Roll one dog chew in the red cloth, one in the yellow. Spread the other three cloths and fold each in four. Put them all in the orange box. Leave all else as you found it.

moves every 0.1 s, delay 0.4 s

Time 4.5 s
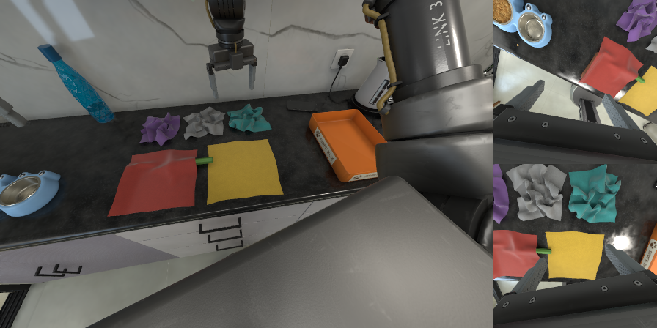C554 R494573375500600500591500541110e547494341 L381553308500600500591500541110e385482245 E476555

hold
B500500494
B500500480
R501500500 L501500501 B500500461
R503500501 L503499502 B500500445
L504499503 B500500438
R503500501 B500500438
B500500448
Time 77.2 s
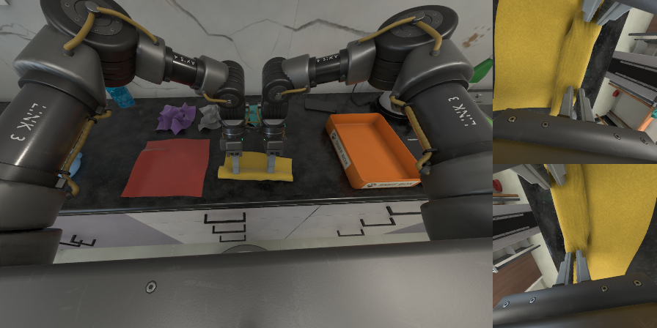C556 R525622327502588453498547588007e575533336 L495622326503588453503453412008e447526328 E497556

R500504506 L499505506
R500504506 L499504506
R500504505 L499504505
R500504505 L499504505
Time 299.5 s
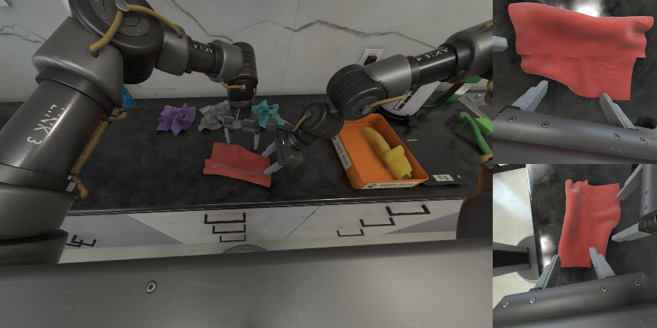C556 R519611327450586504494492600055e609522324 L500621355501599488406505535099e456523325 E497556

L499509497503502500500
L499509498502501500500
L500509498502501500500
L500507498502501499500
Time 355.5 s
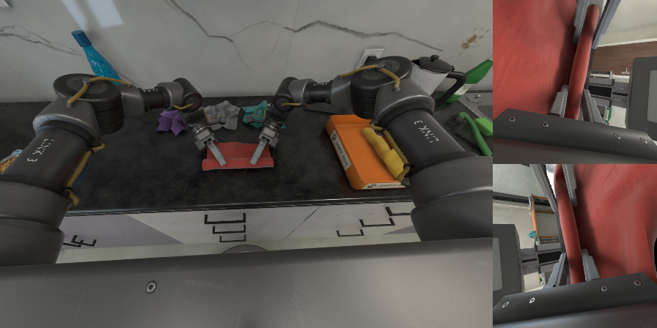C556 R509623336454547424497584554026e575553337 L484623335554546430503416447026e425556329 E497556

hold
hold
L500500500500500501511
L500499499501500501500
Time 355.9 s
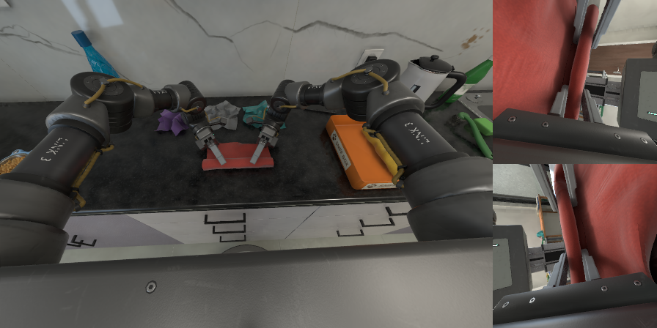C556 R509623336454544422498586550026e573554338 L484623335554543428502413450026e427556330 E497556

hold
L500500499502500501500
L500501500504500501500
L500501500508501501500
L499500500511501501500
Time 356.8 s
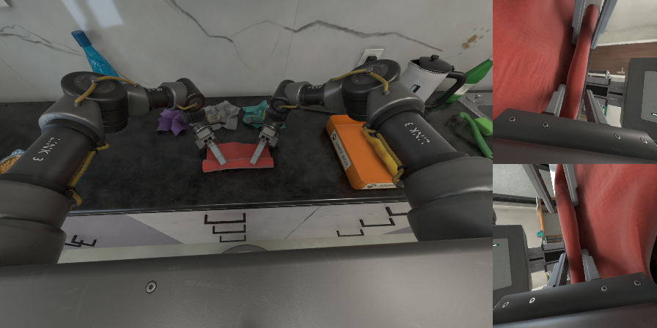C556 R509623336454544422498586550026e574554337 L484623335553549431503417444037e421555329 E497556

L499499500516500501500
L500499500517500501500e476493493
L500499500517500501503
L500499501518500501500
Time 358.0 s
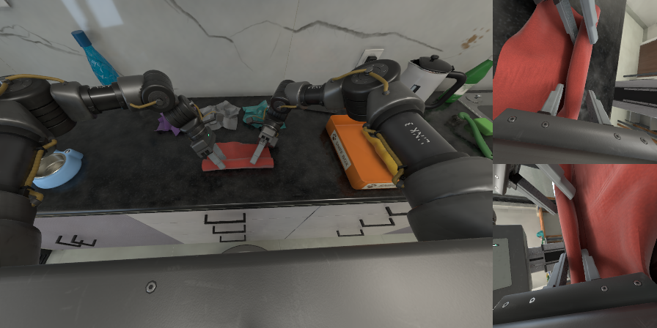C556 R509623336454544422498586550026e574554337 L484622335551583477505470405044e395551320 E497556

L501501499518500501500e495498498
L501501500517500501500
L501501500516500500500
L501501501515500500500
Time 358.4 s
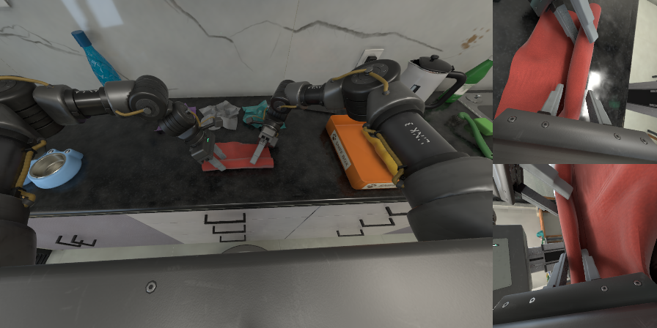C556 R509623336454544422498586550026e574554337 L484623336550587498505495400044e392551318 E497556

L501502500515500501500
L501501501515500501500
L501501501514501501500
L501502501512500501500
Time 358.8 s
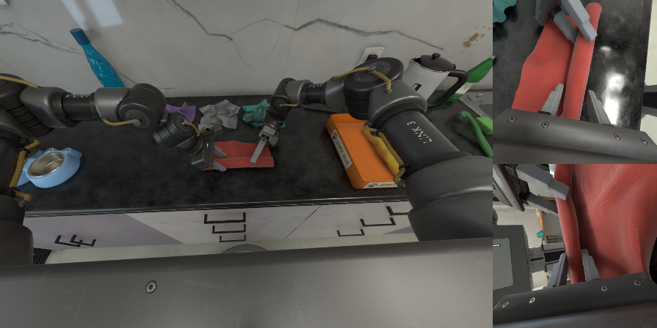C556 R509622336454544423498586550026e574553337 L484622336549585518505518402044e390551317 E497556

L501502501511500501500
L501501501507500500500
hold
hold
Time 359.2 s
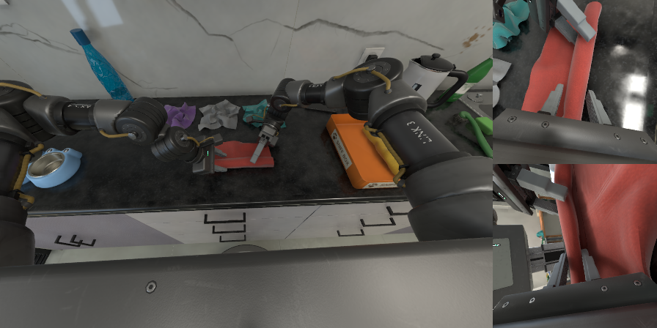C556 R509622336454544422498586550026e574553338 L484622336548581534504536407044e390554317 E497556

hold
L500500500500500500496
hold
L500500500500500500496
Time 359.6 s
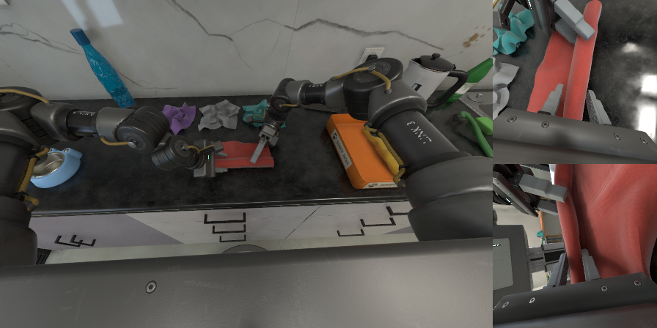C556 R509622336454544422498586550026e574553338 L485623336548578540504544410044e391555317 E497556

L500500500500500500496
hold
L500500499500500500496
hold
L500500500500500500496
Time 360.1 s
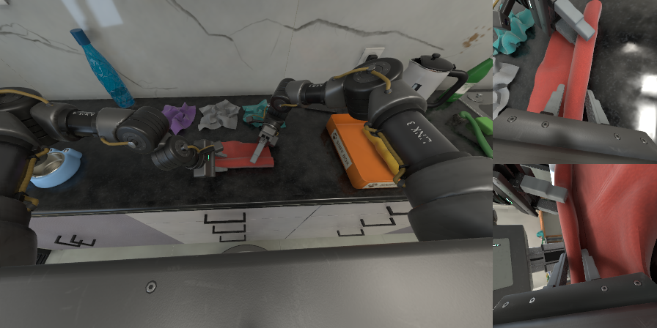C556 R509622336454544422498586550026e574553337 L485623336548578540504544410036e391556317 E497556

hold
L500499500501500500496
hold
hold
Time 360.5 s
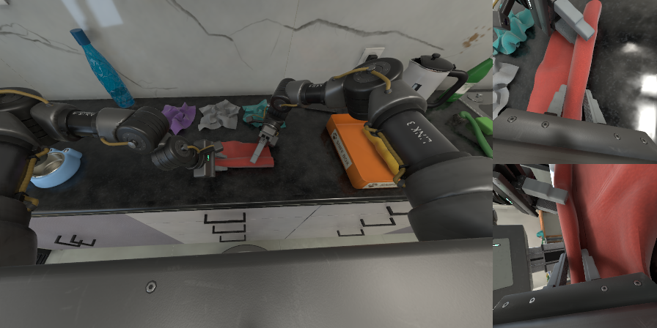C556 R509622336454544423498586550026e574553337 L485623336548578540504544410028e390556317 E497556

hold
L500500500499499500496
hold
hold
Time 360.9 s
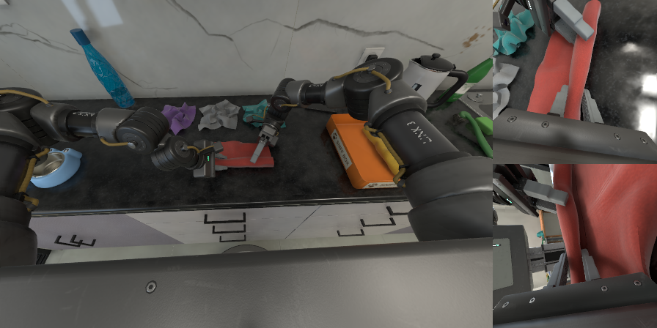C556 R509622336454544422497587550026e574553338 L485623336548578541504544411026e390556317 E497556

hold
R500499499500500500511
hold
R500498498
R500499499502500500500
R500500500505500500500
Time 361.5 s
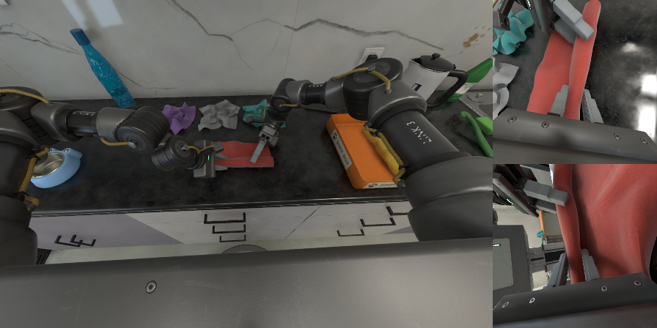C556 R509622336454543422498587550026e574553337 L485623336547578540504544410026e391555317 E497556

R501500501508500500500
R501500501511500501500e516487499
R501499501513500501503
R501499501514500501500
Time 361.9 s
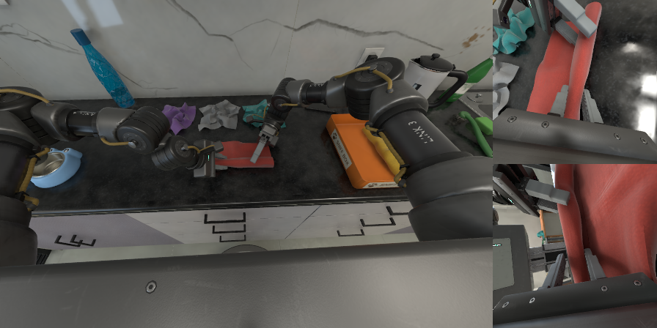C556 R509621335454544423497586551037e576552337 L485623336547578541505544410026e391555317 E497556

R501500501515500501504
R501499501516500501500
R501499501516500501500 L500499500
R501499501516500501500
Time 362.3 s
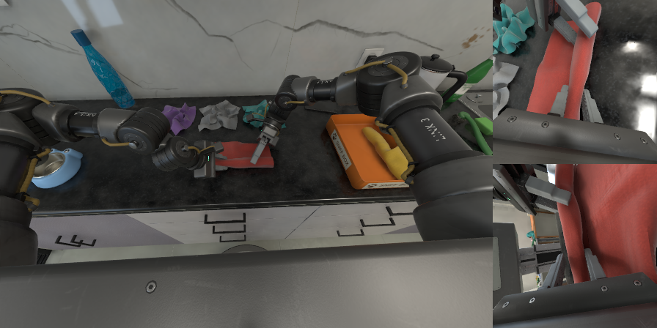C556 R509622336454555430496577563040e582548337 L485624336547578541505544410026e391556317 E497556

R500499501517500501500
R500499500518500501500
R501500500518500501503
R501500500518500501500
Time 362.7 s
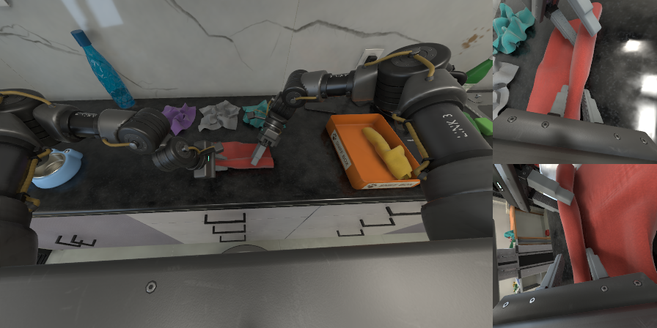C556 R510622336453568443495563578042e589544335 L485624336547578540505544410026e391556317 E497556

R500500500518500501500
R500500499519500501500
R500500500518500501500
R500500500518500501500
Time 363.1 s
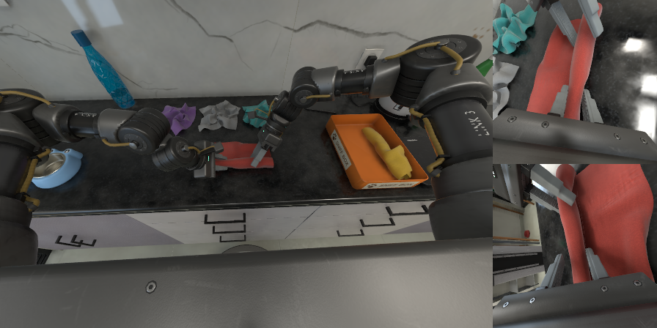C556 R510622336452579461495542591042e596540333 L485624336547578540505544410026e391556317 E497556

R500501500518500501500
R499501500518500501500
R499501500518500501500
R499501500517500501500e501497499
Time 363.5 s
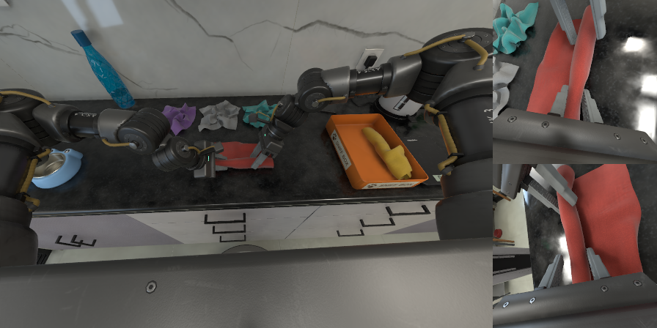C556 R510622336451585481494518598045e600538332 L485624336547578540505544410026e391556317 E497556

R499502500517500501500
R499502500516500500500
R499501501515500501500
R499501501514500501500
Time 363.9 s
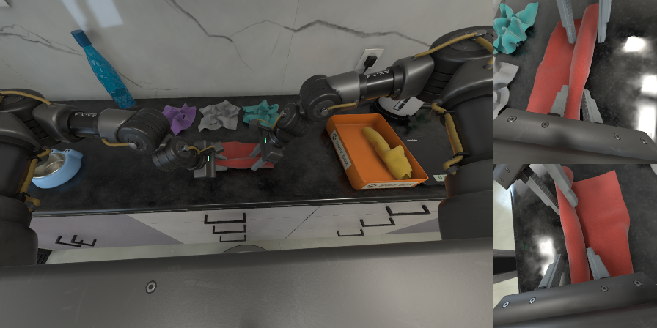C556 R509622336450586502494494600045e601537331 L485624336547578540505544410026e391556317 E497556

R500502501514501501500
R499502500513500500500
R499501501511500500500
R499500501507500500500
